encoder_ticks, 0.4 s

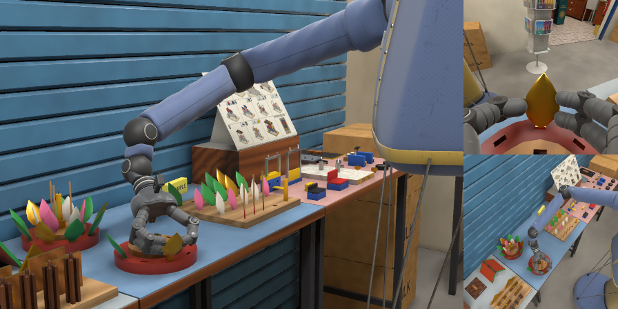R joints 71 29 -99 90 -48 38 117, 617 94 45, -52 68 -51, 79 61 1, 36, tips 0 -30 158, 15 28 160, -15 29 160. Torso joints 810. Base. Camera 274 1370 503, 16 -97 -19, -99 -16 -1
2855,2381,924,3074,1506,2478,3374,36,0,-30,158,15,28,160,-15,29,160,810,0,0,2048

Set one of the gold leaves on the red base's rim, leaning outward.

2853,2380,921,3070,1508,2478,3370,33,0,-28,158,15,27,159,-15,28,159,810,0,0,2048
